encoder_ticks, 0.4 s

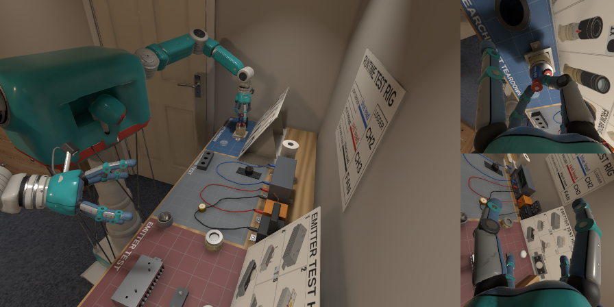R joints 25 76 -21 127 85 -30 80, 465 -223 312, 60 72 -34, 79 -60 12, 126, tips 0 -73 123, 72 0 123, 0 72 123, -72 0 123. L joints 51 101 -77 90 -75 64 36, 348 618 131, -1 0 -100, 79 62 -1, 13, tips 0 13 123, 81 0 120, 0 -14 123, -75 0 122. Torso joints 534. Base. Camera 804 -423 664, -36 73 -58, 88 47 5
2335,2909,1808,3490,3020,1712,2957,126,0,-73,123,72,0,123,0,72,123,-72,0,123,2629,3197,1176,3075,1194,2776,2463,13,0,13,123,81,0,120,0,-14,123,-75,0,122,534,0,0,2048

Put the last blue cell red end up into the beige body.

2336,2908,1808,3490,3019,1711,2957,126,0,-73,123,72,0,123,0,72,123,-72,0,123,2620,3189,1172,3069,1192,2764,2461,0,0,2,117,84,0,118,0,2,114,-76,0,121,534,0,0,2048
